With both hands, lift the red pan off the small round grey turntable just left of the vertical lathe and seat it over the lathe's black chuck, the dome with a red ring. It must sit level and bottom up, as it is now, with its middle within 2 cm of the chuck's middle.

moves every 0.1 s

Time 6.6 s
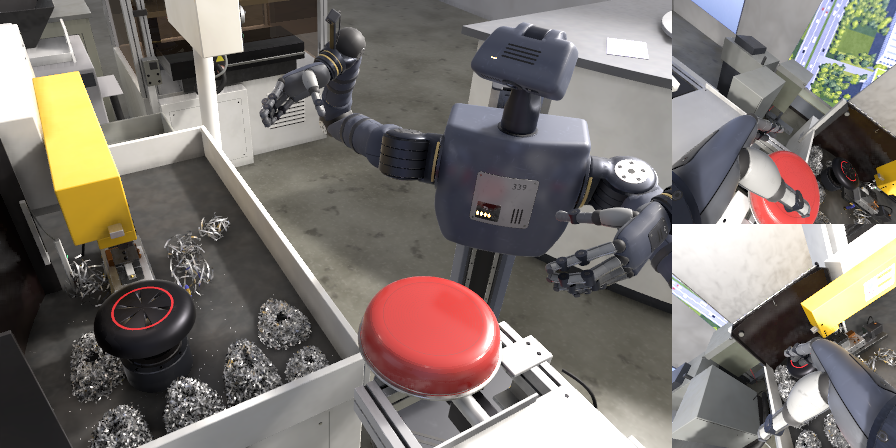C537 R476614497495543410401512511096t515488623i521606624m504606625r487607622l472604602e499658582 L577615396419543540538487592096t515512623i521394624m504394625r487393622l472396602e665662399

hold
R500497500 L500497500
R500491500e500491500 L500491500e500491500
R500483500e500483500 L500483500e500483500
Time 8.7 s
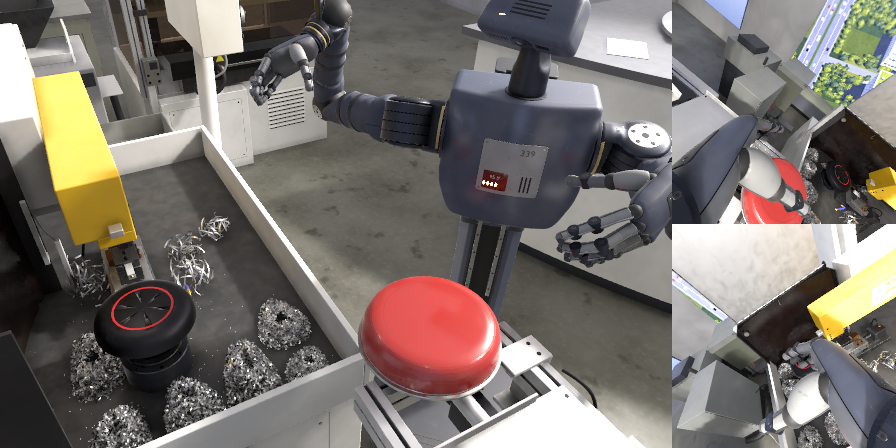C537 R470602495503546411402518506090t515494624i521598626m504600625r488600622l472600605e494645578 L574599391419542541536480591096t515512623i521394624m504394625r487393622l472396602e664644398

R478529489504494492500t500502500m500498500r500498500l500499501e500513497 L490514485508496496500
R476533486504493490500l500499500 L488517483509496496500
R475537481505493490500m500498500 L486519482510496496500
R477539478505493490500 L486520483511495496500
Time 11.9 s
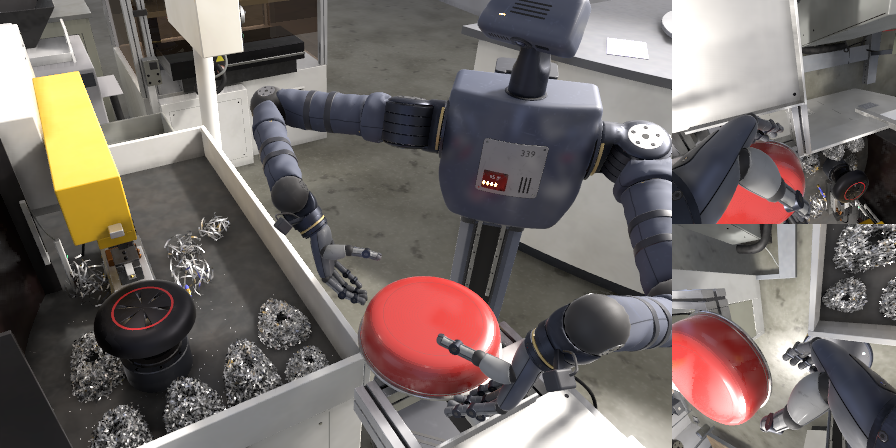C537 R513674441593519469475595480086t515497624i521597625m504597625r488598622l473594607e459630540 L538657370417532545482407533096t515512623i521394624m504394625r487393622l472396602e635651398

R504498498 L500504506
R507495497 L500509511
R509494496 L499509514
R509495496 L499507516
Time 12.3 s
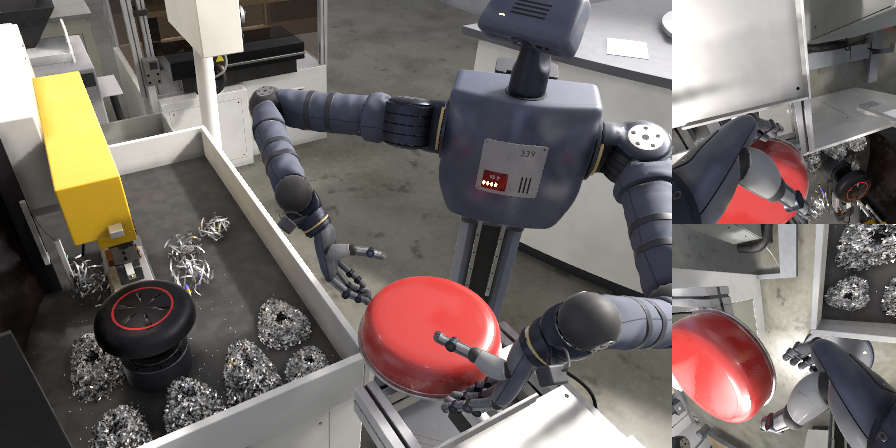C537 R515673440593519469475595480086t515497624i521597625m504597625r488598622l473594607e459629538 L538660374416532545482407533096t515512623i521394624m504394625r487393622l472396602e637654399

R505497498 L498503518
L497501520
L496500522
L496500522
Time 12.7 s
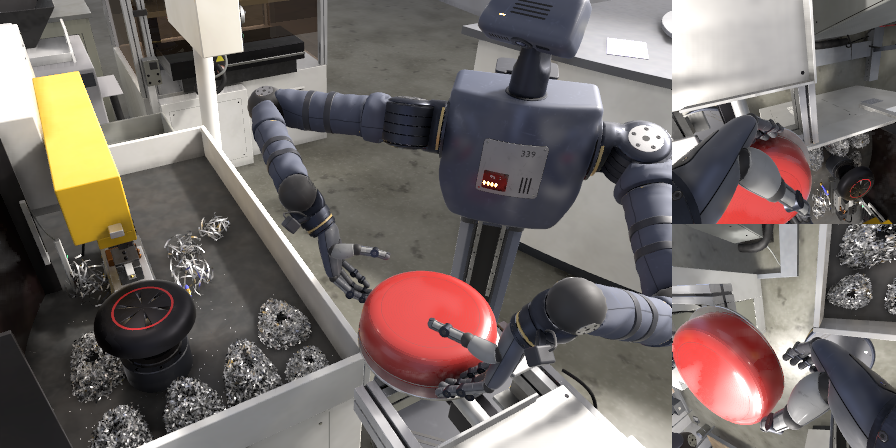C537 R517672439593519469475595480086t515497624i521597625m504597625r488598622l473594607e458628537 L537661382416532545482407533096t515512623i521394624m504394625r489392621l472396602e638657400

L496500518r498502501
L497500513r497502501
L498500507
hold
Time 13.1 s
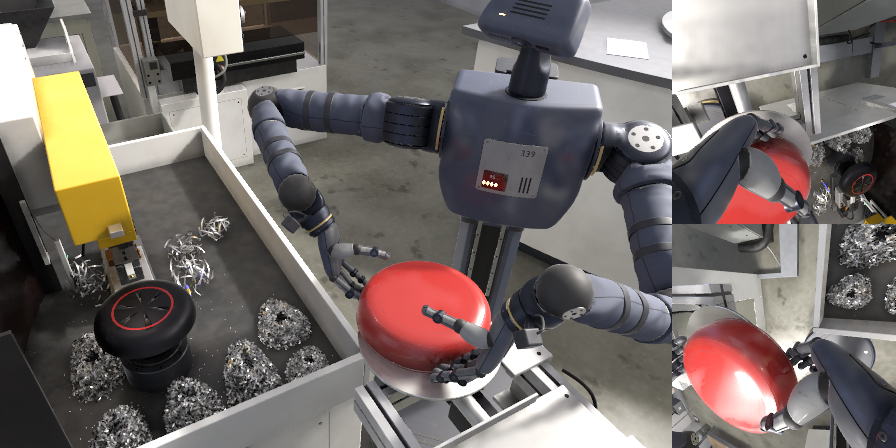C537 R517672439593519469475595480086t515497624i521597625m504597625r488598622l473594607e458628537 L536661388417532545482407533096t515512623i521394624m504394625r487393622l472396602e638659401

Lr499501500
hold
R501500500 L500499501
R503499502 L500499502
R505498504 L500500503
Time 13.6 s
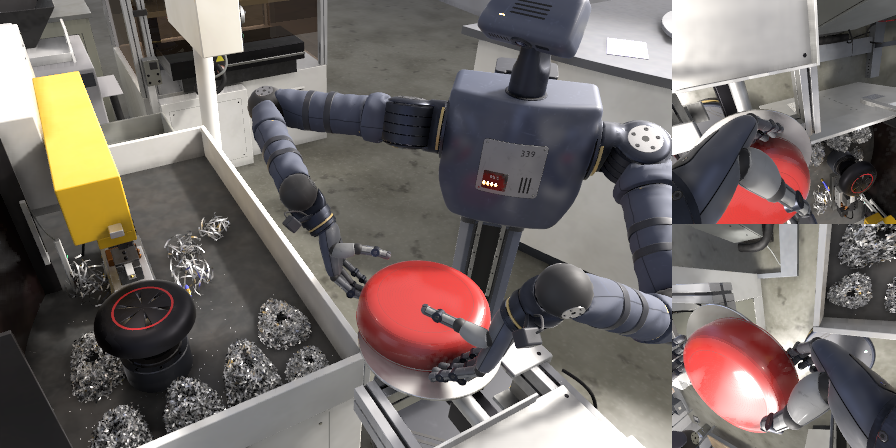C537 R517672440593519469475595480086t515497624i521597625m504597625r488598622l473594607e458628537 L536661388417532545482407533096t515512623i521394624m504394625r487393621l472396602e638659401

R504498506500501500500 L499500506
R501498507 L499500509
R499499509 L498500511
R498499510 L498500510
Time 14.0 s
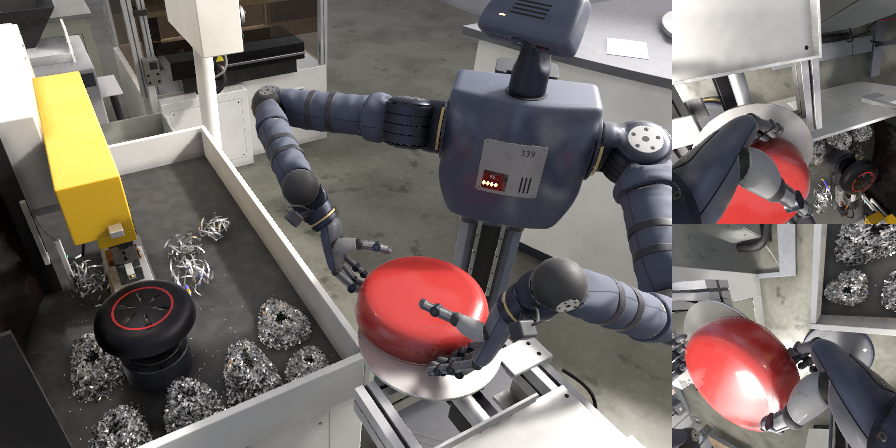C537 R518671443593519468474595481086t515497624i521598625m504597625r488598622l473594607e460630541 L535661392416532545482407533096t515512623i521394624m504394625r487393621l472396602e638659401

R498499509 L498500509
R499500507 L499500507
L500500504
L500500502r500501501
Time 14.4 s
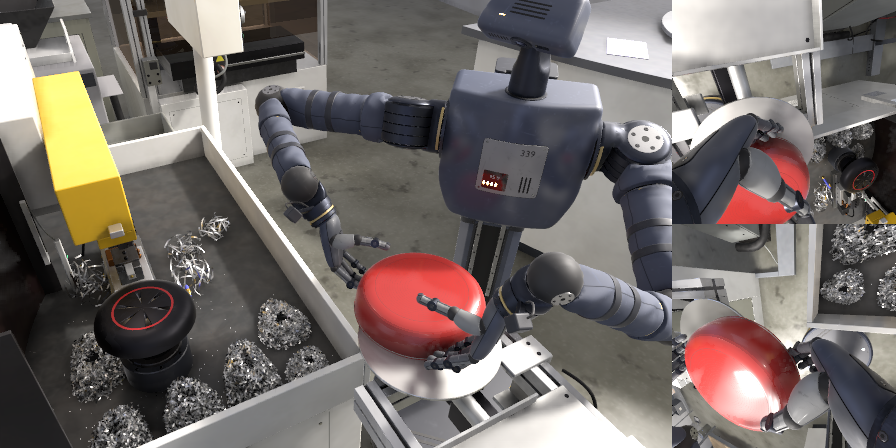C537 R517671445593519468474595481086t515497624i521598625m504597625r488598622l473594607e462631544 L535661394416532545482407533096t515512623i521394624m504394625r487393621l472396602e638660402

hold
hold
Ri500498501 L520498502e515506502
L540497505500498500500e533510504
Ri501498501 L548497511500496500500
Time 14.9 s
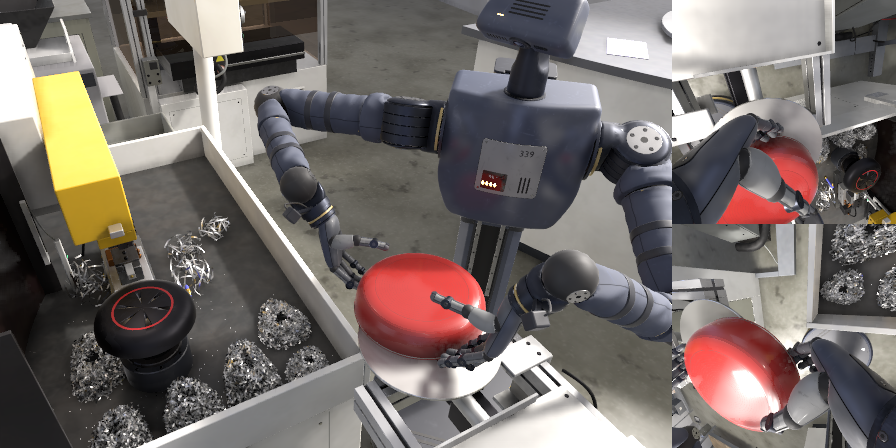C537 R517671445593518468475595481086t515497624i521598626m504597625r488598622l473594607e462631544 L543660395416532544482407533096t515512623i521394624m504394625r487394622l472396602e645662403

L548498517501496500500r500499499
L545501524502497502500
Ri500497500 L541502529503498505500
L536503536504498507500
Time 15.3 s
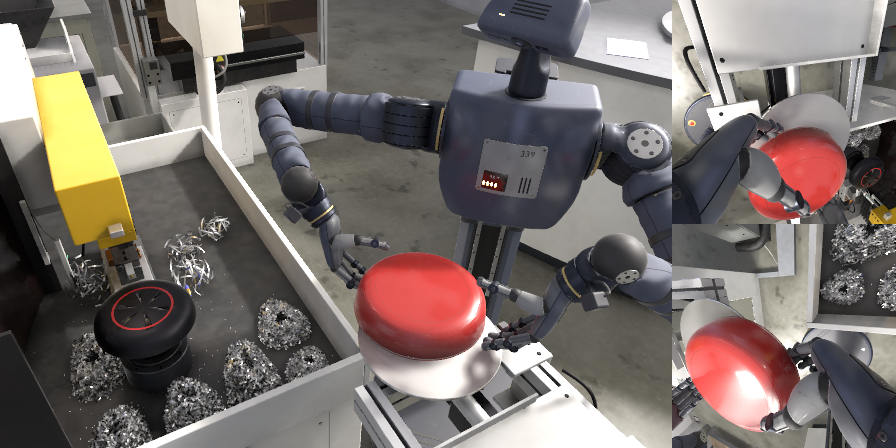C537 R517671445593519468475595481086t515497624i521597626m504597625r488598622l473594607e462631544 L562660405413528540483406529096t515512623i521394624m504394625r487393621l472396602e665667409

L531504541505498508500
L525506545507499509500e536519534
L520508548508500509500e532519537
L513509544511501507500
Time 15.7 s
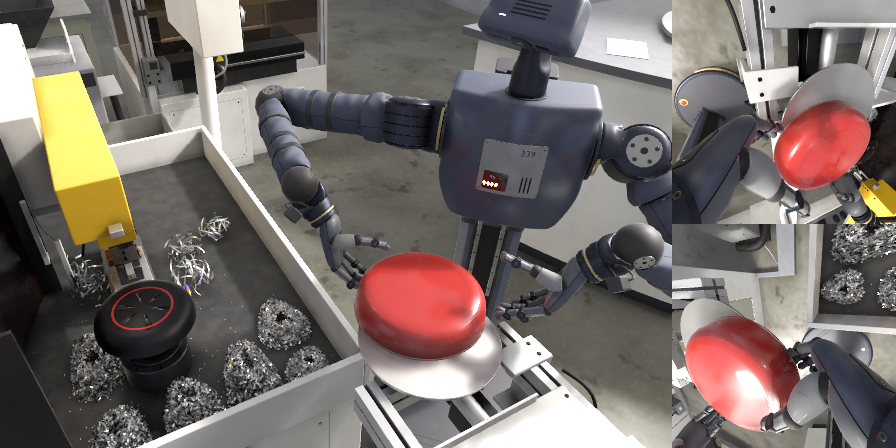C537 R517671445593519468475595481086t515497624i521597625m504597625r488598622l473594607e461631544 L574662425409512539495402520096t515512623i521394624m504394625r487393621l472396602e682675423

L506509538513502505500
L497511531514503503500
L490513525513504501500
L485516518507502501500
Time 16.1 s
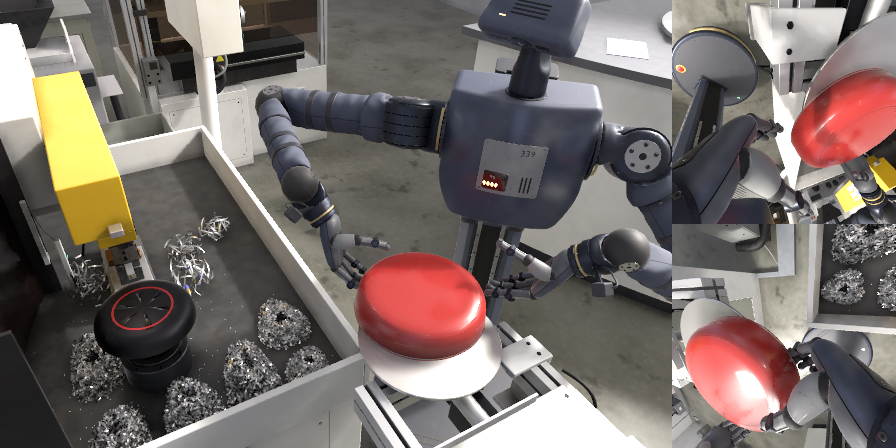C537 R517671445593519468474595481086t515497624i521597625m504597625r488598622l473594607e461631544 L573666439410499544501400500096t515512623i521394624m504394625r487393621l472396602e684681432

L482517512501500501500
L482511505496498502500
Ri500499500 L483504499493497503500
L485501497493497502500
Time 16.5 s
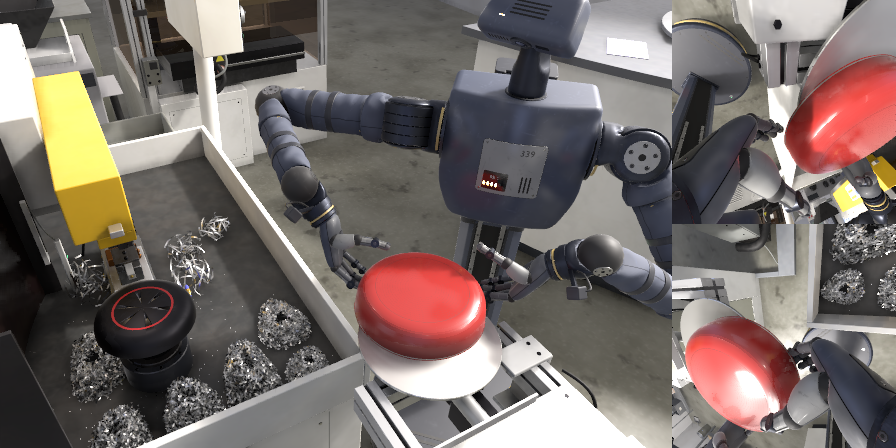C537 R517671445593519468474595481086t515497624i521597625m504597625r488598622l473594607e461631544 L565671442409498542504400504096t515512623i521394624m504394625r487393621l472396602e678687434

L488499497495498502500
R500500500i500499501 L494494498
R499501499 L498490499
R496502494 L500492500
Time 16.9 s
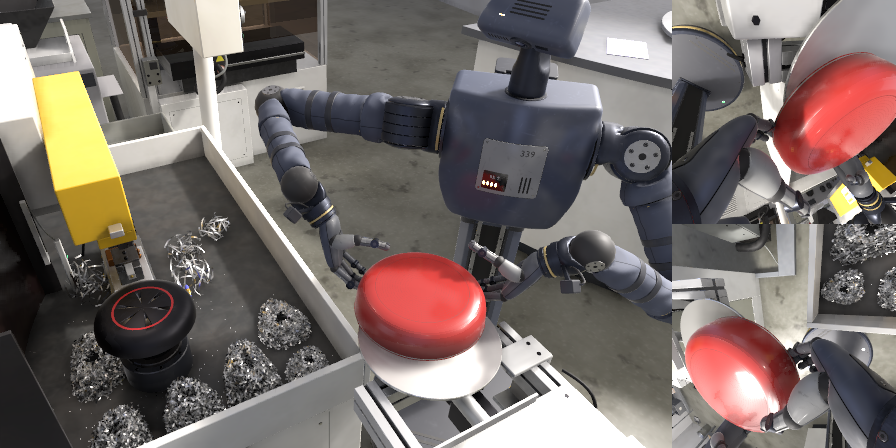C537 R517671445593519468475595481086t515497624i521597626m504597625r488598622l473594607e461631544 L562670441409498541506401508096t515512623i521393624m504394625r487393621l472396602e674688432

R493503487 L500496500
R491502482500498500500i500501500 Li500502501
R490500480500496500500i500501499 Li500503501
R491500482500496500500
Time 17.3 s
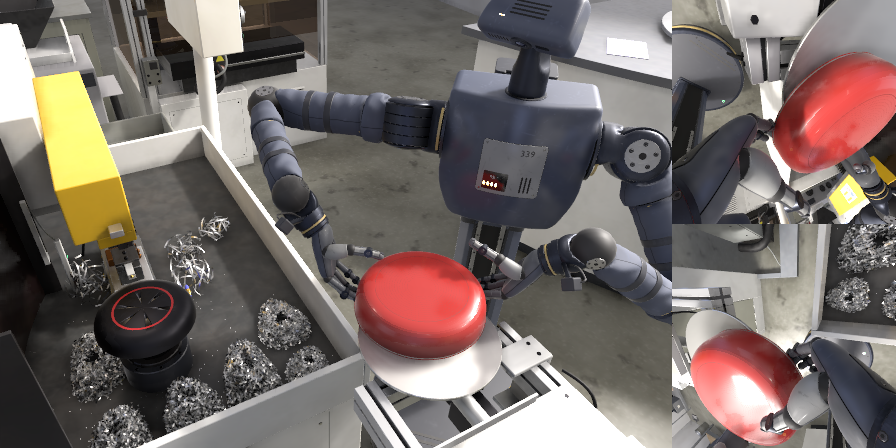C537 R513672438594518471475595480086t515497624i521597626m504597625r488598622l473594607e458628536 L562669441409498541506400508096t515512623i521393624m504394625r487393621l472396602e674687432

R494500486500496500500 L500499500
R497500493500497500500 Li501503501
hold
hold
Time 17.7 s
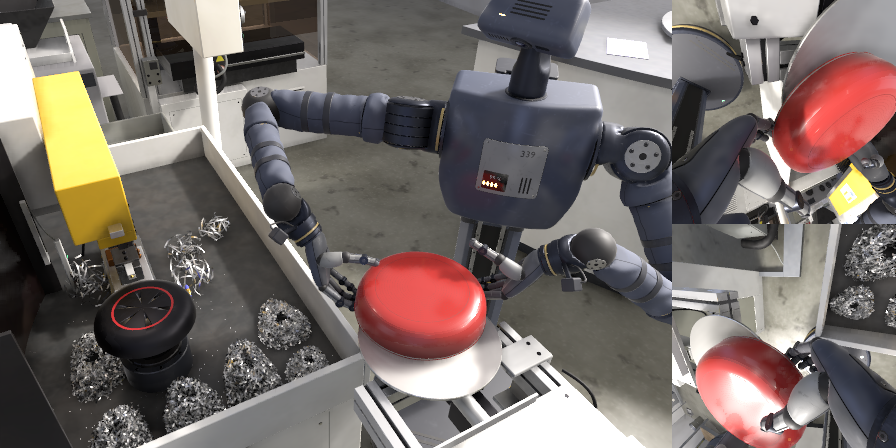C537 R512672434595518476476595479086t515497624i521597625m504597625r488598622l473594607e456626530 L562668441409498540506400508096t515512623i521394624m504394625r487393621l472396602e674687432

R500499501
Rt500504500i500495500m500496500r500496500l500495502 L500499500
R501502500t500512500i500487500m500488500r500488500l500487502 Li500503501
R501504500t500512500i500487500m500488500r500488500l500488501
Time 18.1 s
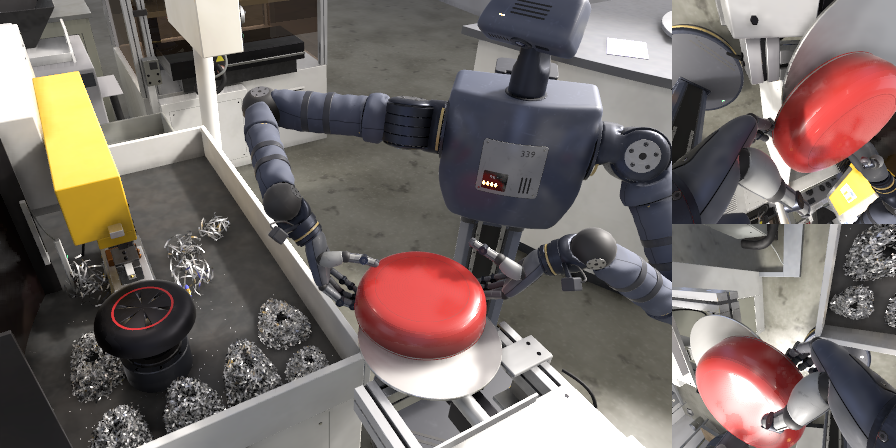C537 R512672434595518475476595479075t515502625i521591625m504592625r488593622l473588609e456626530 L562668441409498541506400508096t515512623i521394624m504394625r487393621l472396602e674687432

R501504500t500511500i500487500m500488500r500488500l499489500
Rt500511500i500487500m500488500r500488500l499490500
Rt500510500i500499500m500488500r500488500l500495500
Rt500499500i501500500m500495500r500494500l500501500
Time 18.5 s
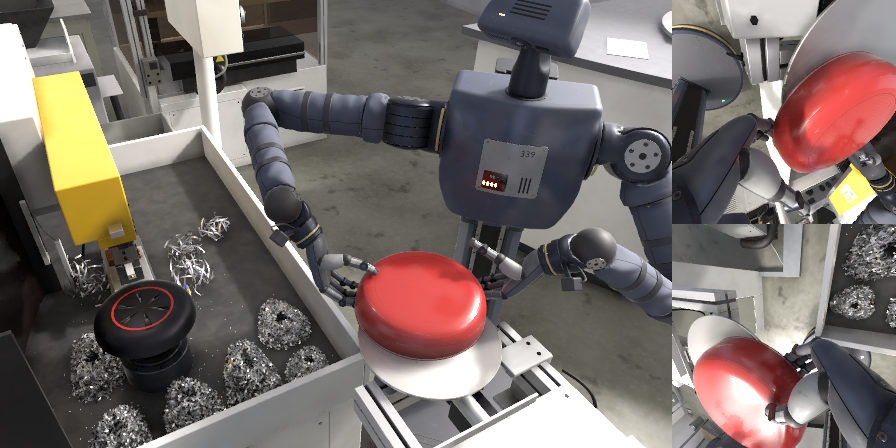C537 R512674434595518475476595479051t515512625i521580625m504576625r488576622l472574609e456626530 L562668441409498541506400508096t515512623i521394624m504394625r487393621l472396602e674687432

Rt500507499i500495499m500502499l500503500 Li500504501
Rt501516498i500488499m500502499 Li500505501
R500497501t501523496i499485498m500498499 L499498501501500499500i500505501
R500494503 L499495502502501499500i500507502
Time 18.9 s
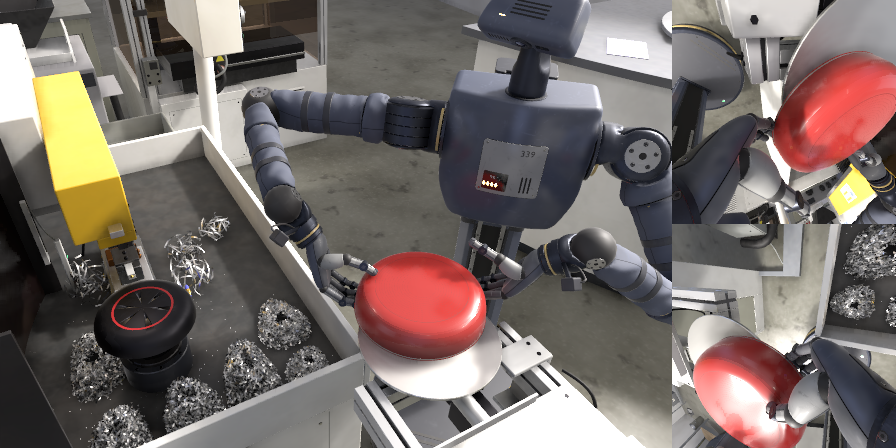C537 R512673435595518475477595479048t516515624i521580625m504576624r488574622l472577609e456626530 L562668441409498540505400507096t515512623i521396624m504394625r487393621l472396602e673687431

R497490503t501524495i500482497m500494499r500497500l500496500 L497491502i500509503
R495486502i500481498r500496500 L495487502i500510503
R493485502t499523496 L493485502
R490485502t497523496 L491485503i500505501
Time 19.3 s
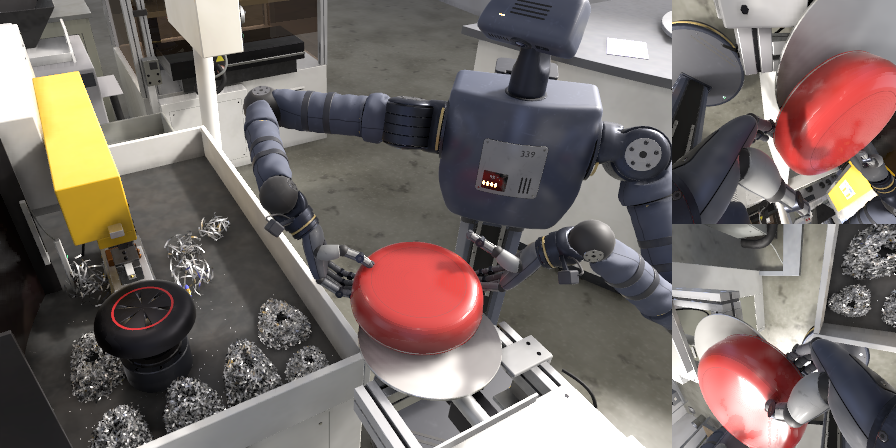C537 R510668436595518475477595480044t518516624i520580625m504570624r488571622l472573609e457627533 L560663442409498541505400506096t515512623i521402626m504394625r487393621l472396602e668687427

R489486503 L489486504499500500500i500504501
R489488505 L488488505i500504501
R493494504 L492493504499499500500
R498498501 Li500504501
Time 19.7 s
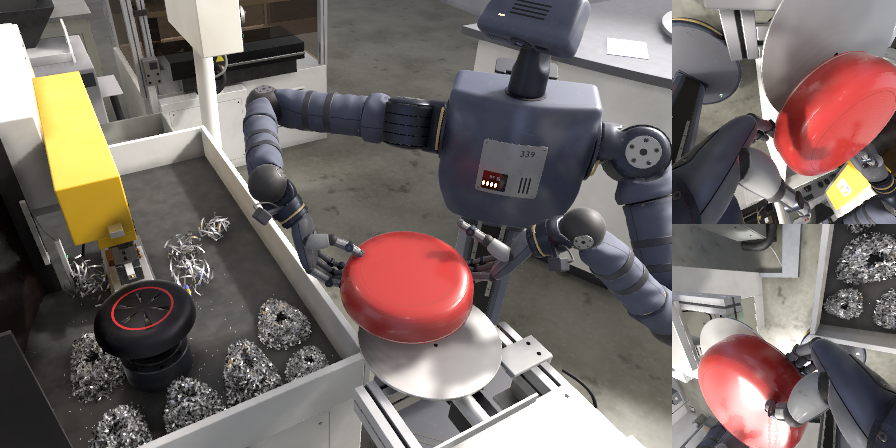C537 R505663437595517475477595480044t518516624i520580625m504570623r488571622l472573609e458627535 L555659443409498541505400507096t515512623i521401626m504394625r487393621l472396602e660686423

Rt496523495r500497499 L501499500
hold
R501500500499500502500 Li500503500
hold
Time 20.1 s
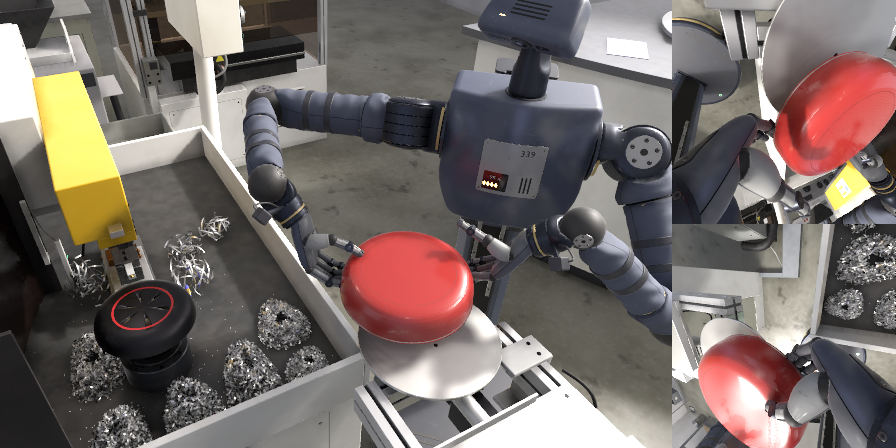C537 R505663437595518475477595480044t518516624i520580625m504570623r487570621l472573609e458627535 L555659443409498540505400507096t515512623i520401626m504394625r487393621l472396602e660686423

R500499501t495523495i501481497 Li500504501e504494495
R500499501499500502500 Li500506502e513481484
Li500508502e519470476
Li501507502e519465475
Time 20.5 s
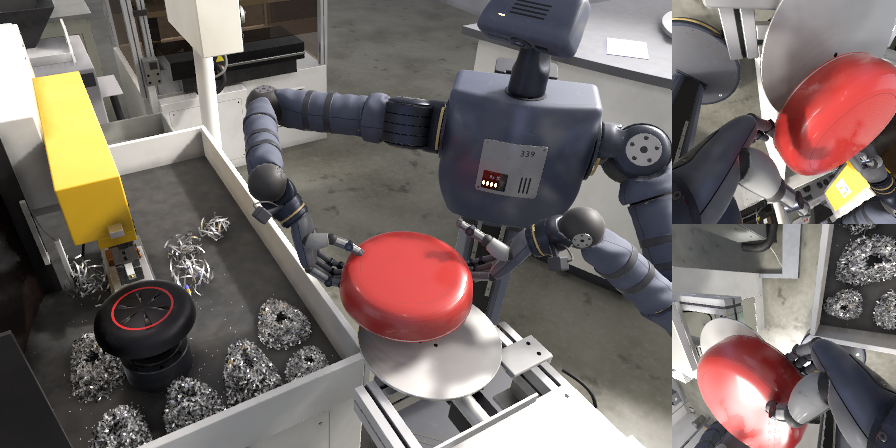C537 R505663437595518475477595479044t517515624i520579625m504570623r487570621l472573609e458627535 L555659444408498540505400507096t515512623i520401626m504394625r487393621l472396602e665679417

Li501505501e517464477
Rt495524495i501483498 Le514463480
Li500504501e512463482
Li500505501e510462483
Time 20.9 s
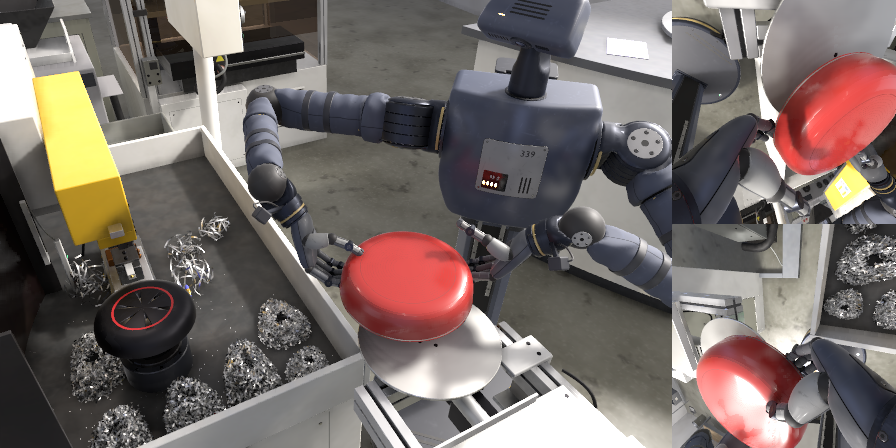C537 R505663437595518475477595479044t516515624i521579625m504570623r487571622l472573609e458627535 L555659444408498540505400507096t515512623i521401626m504394625r487393621l472396602e672663409

R501500500 Le508462485
Li500505501e505463487
R501500500499500503500 Li501503501e504462488
Le502463490
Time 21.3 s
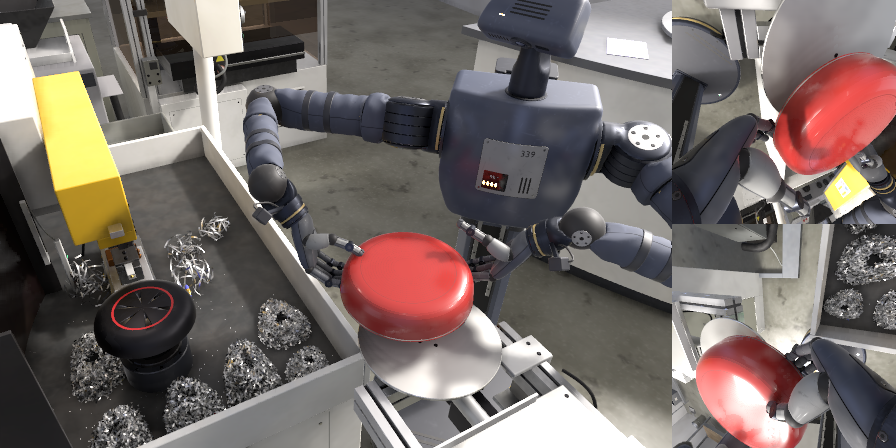C537 R505663437595518475477595479045t516515624i521579625m504570623r487571622l472573609e458627535 L555659443408498540505400507096t515512623i521401626m504394625r487393621l472396602e675647403

R500499501 Le499464492
Li500506501e500474494
hold
Li500506501
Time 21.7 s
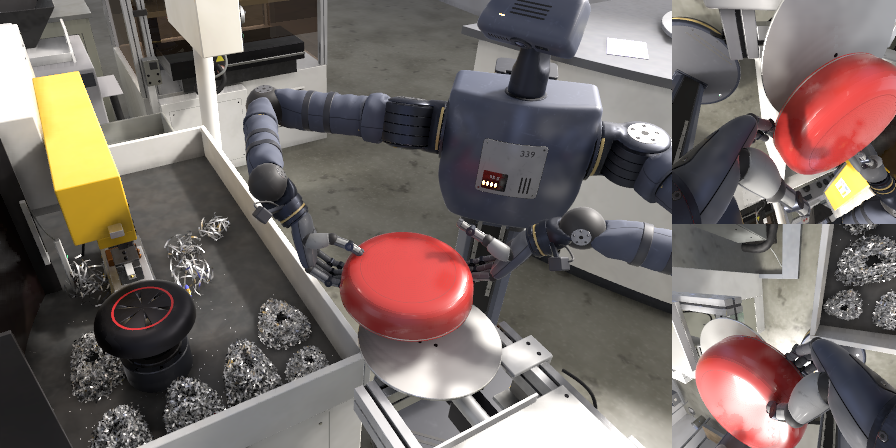C537 R505663437595518475476595479044t516515624i521579625m504570623r487571622l472573609e458627535 L555659443408498540505400507096t515512623i521401626m504394625r487393621l472396602e675636401

Li500508502
hold
L500499501i500508502
R497500503498501502500 L497500500499500500500i500506501
R492501506498503503500 L492500499498500501500
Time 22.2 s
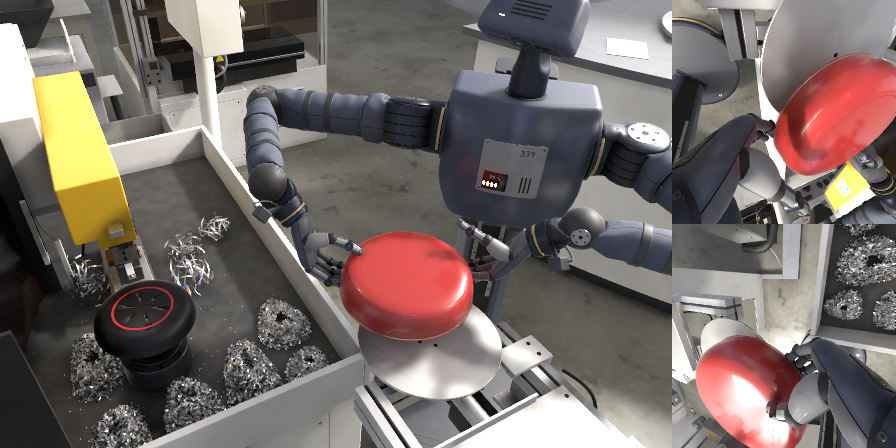C537 R505663437595518474476595479044t516515624i521579625m504570623r487571622l472573609e458628536 L555659443409498540505400507096t515512623i521403627m504394625r487393621l472396602e674637400

R487501508497505503500 L486501499497499501500
R482501510497506503500 L481501500497499501500
R477501512498507501500 L476502500496499501500
R474502512498508501500e512512523 L473502499496499501500i500506502
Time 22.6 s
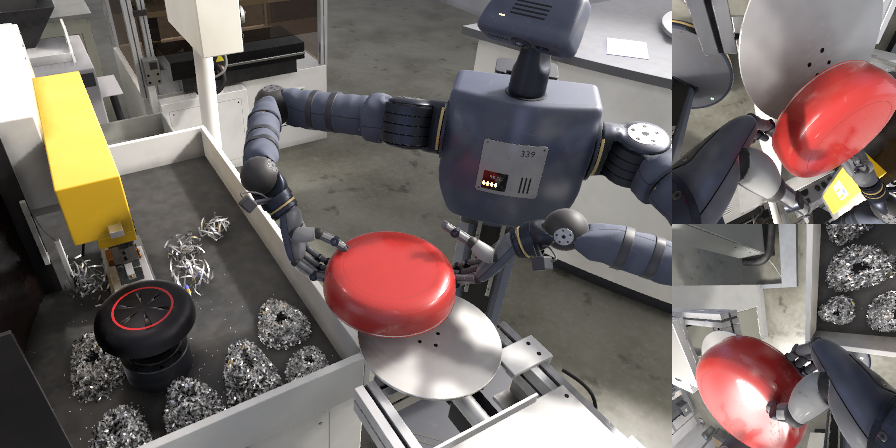C537 R497663441592517465474594479044t515515624i521579625m504570623r487571622l472573609e462631545 L546660443408498539507401512096t515512623i521403626m504394625r487393621l472396602e665640398

R472502512497508502500e512512520 L471501497498500502500
R470502512497508502500e511510518 L470501496500501503500i500504501e472503496
R468504512499508501500e510508515 L468499495502504505500i500503500e474499496
R466505511499508500500e509506512 L467498494504507506500i501501500e474497497
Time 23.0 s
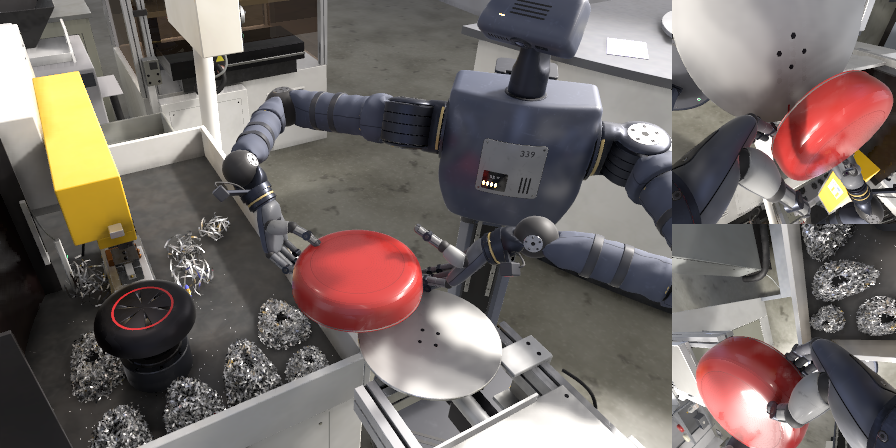C537 R483665446587515453473594480045t515515624i521579625m504570623r487571622l472573609e467636553 L533661441409493542512401511096t515512623i520404627m504394625r487393621l472396602e653641396

R465506512499508499500e508506511 L466498493506509507500i501498499e475499498
R464506512499509498500 L465497492506509507500i501496499e473504500
R466506514499509498500 L465497494505507506500i501495498e471510502
R467506515500509499500 L466497497504505504500i500496498e469515505
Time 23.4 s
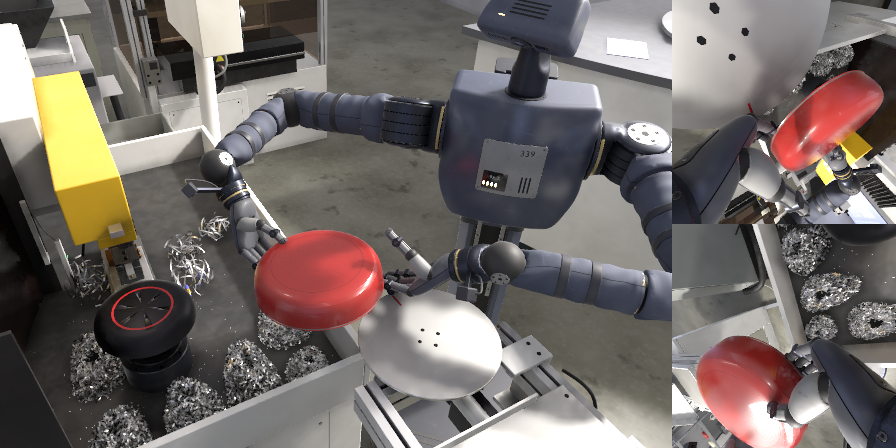C537 R467667451581509442477596482044t515515624i521579625m504570623r487571622l472573609e470638557 L517660439417480552523403500096t515512623i521399626m504394625r487393621l472396602e641644396

R468508518500509499500 L466500501502501502500i500497499e468509505
R469510521500510499500 L465502504500498501500i500497499
R469514523501511498500 L464506506499496500500i500498499
R469517524502511497500 L463508507499494499500
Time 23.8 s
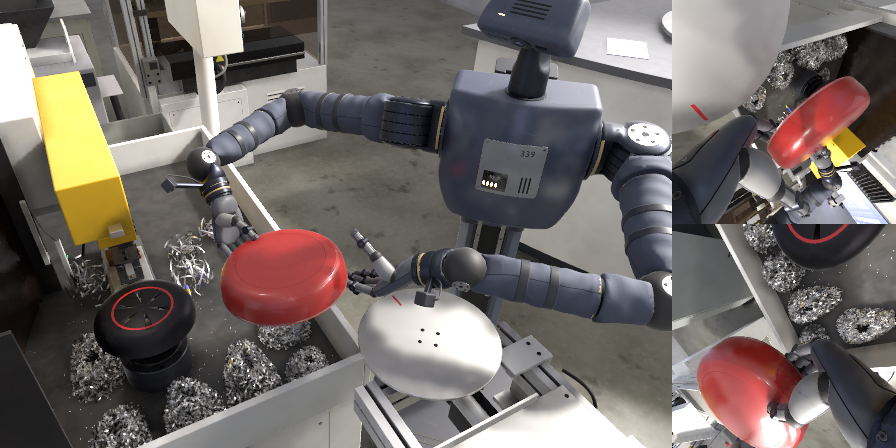C537 R452672460572505431479597486044t514515624i521579625m504570623r487571622l472573609e473640561 L501661440417477551526403498096t515512623i521393624m504394625r487393621l472396602e625646399

R469520525502511496500e504505504 L463511508499492499500
R470523525502511496500e504507503 L463513508499491499500
R472523524502511497500e502506501 L465514508499490499500
R474523522503510497500e500504499 L467515508498490499500i501502501
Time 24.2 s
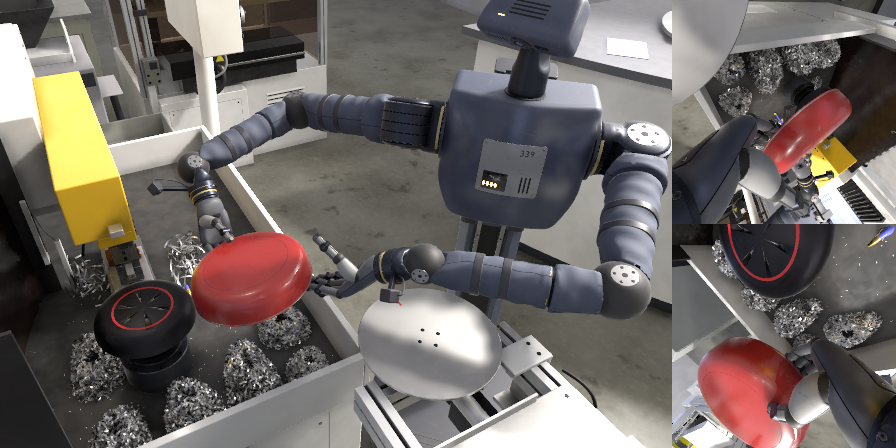C537 R438682470560501420487599492044t514515624i521579625m504570623r487571621l472573609e475642562 L484667443411478540525403502096t515512623i521393624m504394625r487393621l472396602e609647404

R477522520503509498500t499524495i500482497 L470516507498491500500
R480520516502507499500 L474516506499492500500
R485518512502505499500 L480514505500494500500
R489515508502503500500 L486513504500496499500i500506502
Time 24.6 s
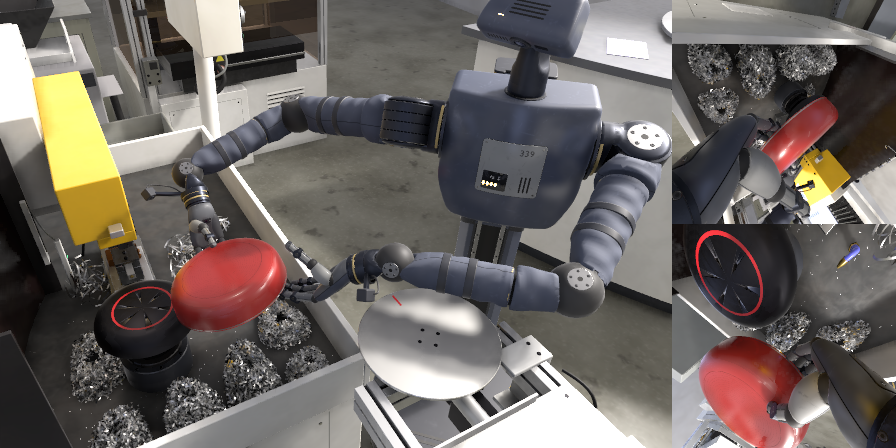C537 R428691477551500414492600496044t515515624i521578625m504570623r487570621l472573609e473644560 L471674446407479531524403506096t515512623i521390623m504394625r487393621l472396602e599656414

R494508505 L493508502i500507502
R499501501501501502500 Li500508503
R501499500 L502499499499499500500i501508503
Li501509503
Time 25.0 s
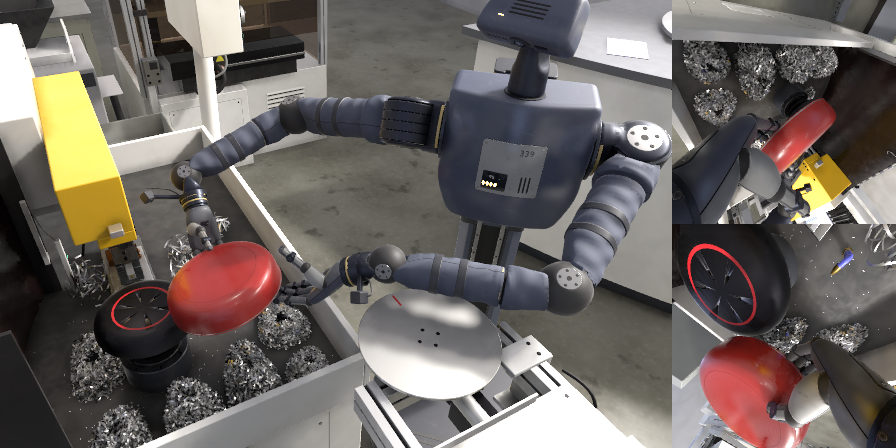C537 R426694478549501413493600497044t515515624i521578625m504570623r487570621l472573609e473644559 L469677446407480529523403507096t515512623i521391623m504394625r487393621l472396602e597658417

Li501510503
R500500501 L500499500
R499505500 L499504500i501508503
R498509499 L499508499i501508503
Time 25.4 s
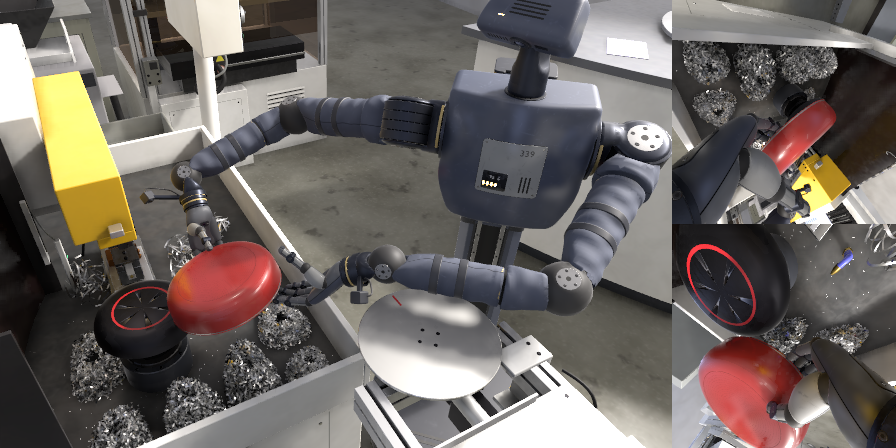C537 R426695478549501413493600497044t515515624i521578625m504570623r487570621l472573609e473644559 L469678446406480529523403507096t515512623i521393624m504394625r487393621l472396602e597658417

R497510498 L499510498
R498510498 L498509498i500509502
R499510499i500484498 L498508498i500508502
R498508499 L499506499
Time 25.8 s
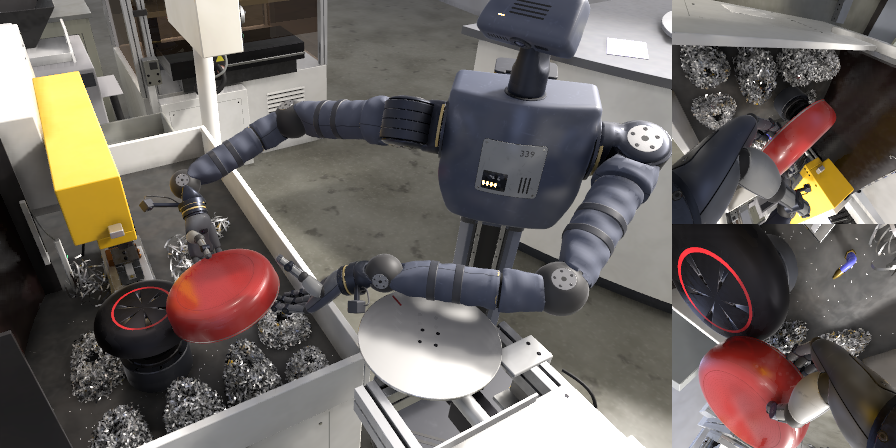C537 R425699477549501413493600497044t515515624i521578625m504570623r487570621l472573609e471645556 L468682445407480529523403507096t515512623i521395624m504394625r487393621l472396602e596659418

R499504499 L501504499i500508502e501506503
R500501500 Li500509503
Li500511503
hold
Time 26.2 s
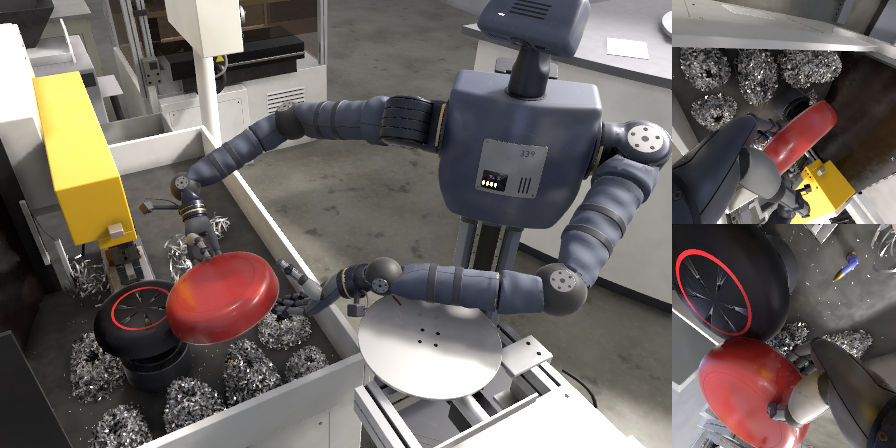C537 R425700477549501413492600496044t515515624i521578625m504570623r487570621l472573609e471646555 L468684445406480529523403507096t515512623i521395625m504394625r487393621l472396602e596661419

R500500501500500500500t499520496i500486498r500499500 L500498500
Rt499508499i500495500 Li501509502
Rt500499500i500501500m500501500r500501500l500501500 Li501509502
Rt500498500i500502500m500502500r500502500l500502500 Li501509502
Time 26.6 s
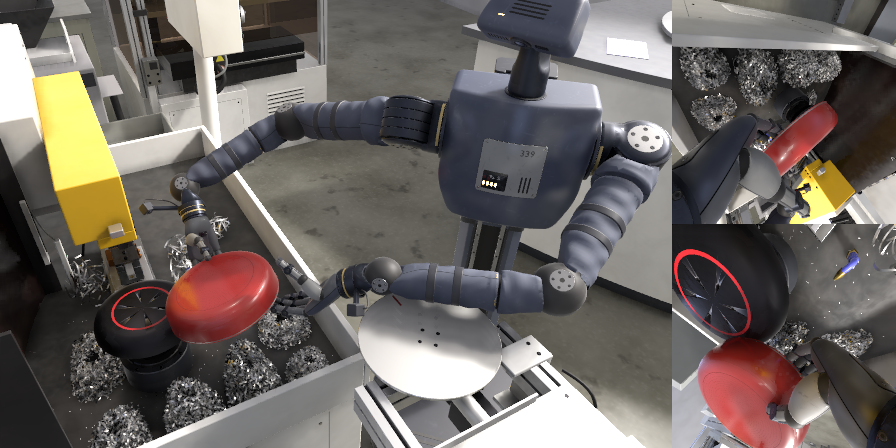C537 R425701477549499413494600496047t515513624i521580625m504570623r487570622l472573609e470646555 L467684445407480529523403507096t515512623i521400626m504394625r487393621l472396602e596661419

Rt500498500i500503500m500504500r500504500l500504500 Li500509502
Rt500497500i500503500m500505500r500504500l500505500 Li500508502
Rt500495500i500507500m500511501r500512500l501510500
Ri500507500m500511501r500512500 Li500504501
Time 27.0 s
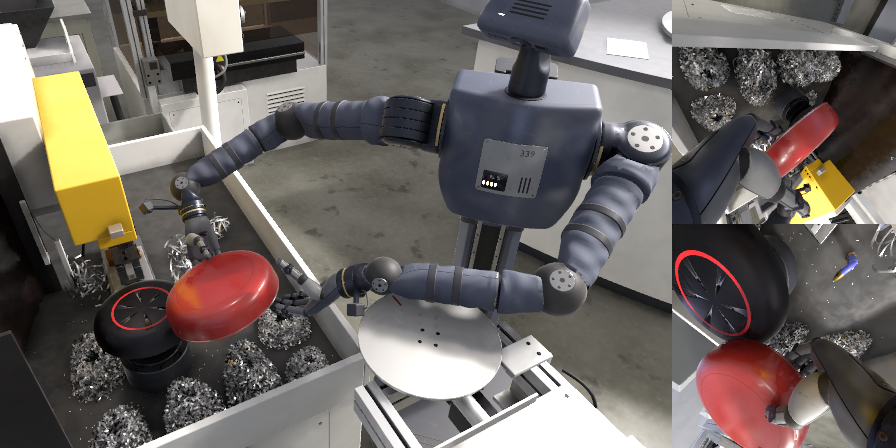C537 R425701477549500413493600496057t515509624i521585625m504577624r487577622l473580610e471646555 L467683445407480529523403508096t515512623i521404627m504394625r487393621l472396602e596661419

Rt500498500i500504500m500508501 Li500503500
Rt500501500l499503500 Li500501500
R501499500i501498500l499503500 Li500501500
R504499502502502499500 Li500501500
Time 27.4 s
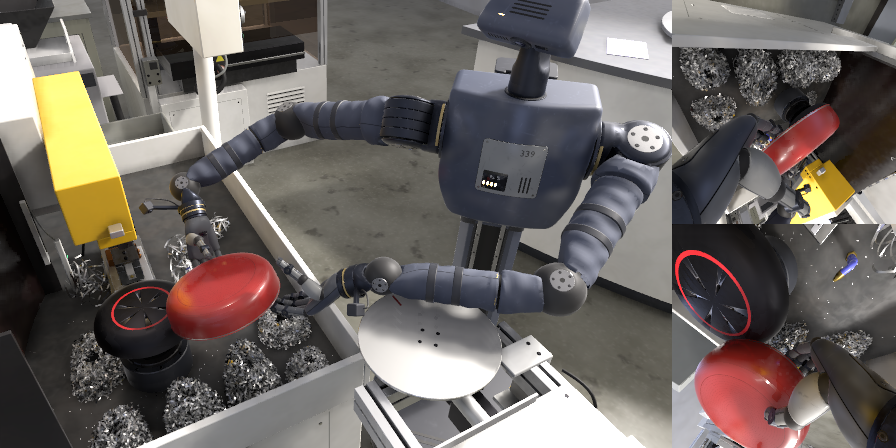C537 R425701477549501413493600496064t515508624i521590625m504585625r487586622l472587609e471646555 L468684445406480529523403508096t515512623i521402626m504394625r487393621l472396602e596661419

R508498504503505498500i501498500 Li500503501
R513496507505508497500i500498500 Li500503500
R517494508506511497500 Li500504501
R521493508507514496500
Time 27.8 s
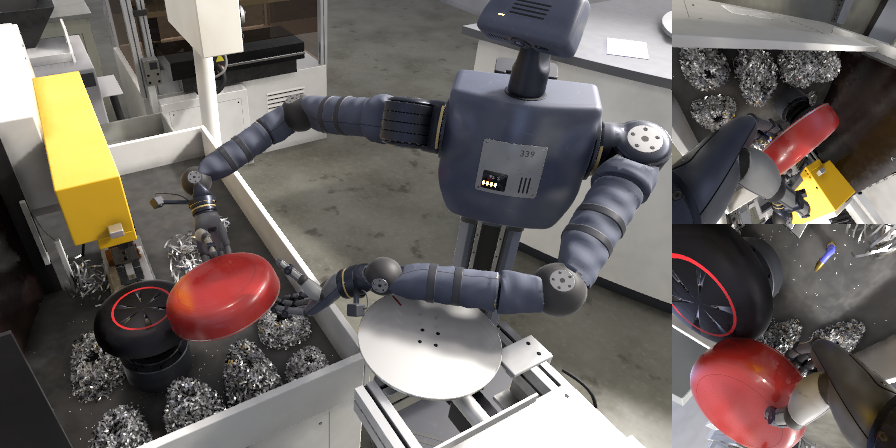C537 R429700480539505408497600504063t515508624i521588625m504585625r487586622l472588609e476643563 L468684445406480529523403508096t515512623i521401626m504394625r487393621l472396602e596661419

R524492507508515496500 Li500506502
R525492504508516496500 Li500505501
R526492501507516495500 Li500503500
R526492498506516495500i499500500 Li500501500
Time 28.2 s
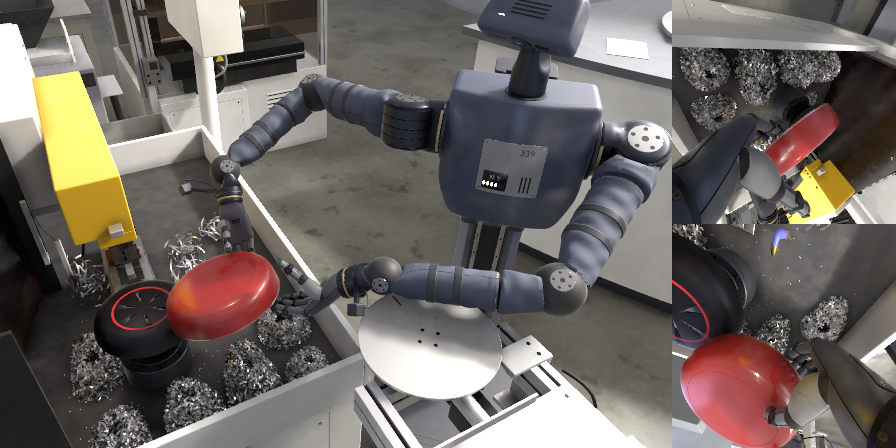C537 R439697481516515402506599516063t515508624i521588625m504585625r487586622l472588609e486634574 L468683445406480529523403508096t515512623i521402626m504394625r487393621l472396602e596661419

R525493495505516495500
R524493492505517495500e507474507
R523493490505517495500e501467501 Li500505501
R522493488505517495500i501500500e491460490
